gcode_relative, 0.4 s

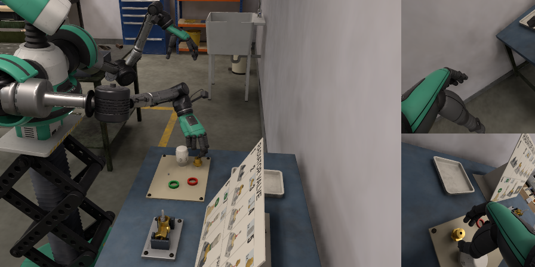R 534 39 69, 1 0 -100, 62 -78 0, 38, tips 15 20 124, 24 73 125, 7 73 126, -10 40 66, -22 39 59. L 420 424 299, 0 0 -100, -100 0 0, 96, tips 15 12 123, 21 -106 124, 4 -106 125, -13 -107 122, -28 -104 102. Base. Camera 666 -1027 726, -10 87 -48, 99 11 0

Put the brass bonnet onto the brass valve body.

T1 G91 G1 X0.6 Y-0.8 Z-9.8 A0.0 B0.0 C0.0 S38.2
